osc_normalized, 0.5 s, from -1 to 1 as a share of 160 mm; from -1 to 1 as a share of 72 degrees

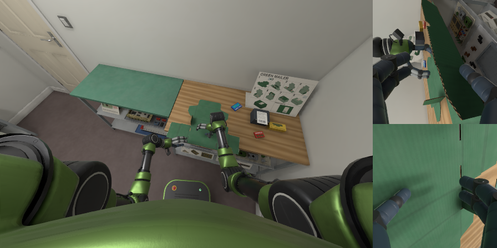R 531 -90 844, 16 53 -83, 23 80 56, 70, tips 0 -44 146, 12 43 147, -12 43 147. L 417 47 877, 24 -94 -25, -5 24 -97, 71, tips 0 45 145, 12 -43 147, -12 -43 147. Base. Camera 95 6 1702, 50 3 -87, 7 -100 0

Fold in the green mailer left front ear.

[0.003, 0.001, -0.002, 0.000, 0.000, 0.000, -0.45, 0.000, 0.000, 0.000, 0.000, 0.000, 0.000, 0.000, 0.000, 0.000, 0.304, -0.189, 0.129, 0.090, 0.003, -0.271, -0.11, 0.000, -0.006, 0.000, 0.000, 0.000, 0.000, 0.000, 0.000, 0.000, 0.000, 0.000, 0.000]
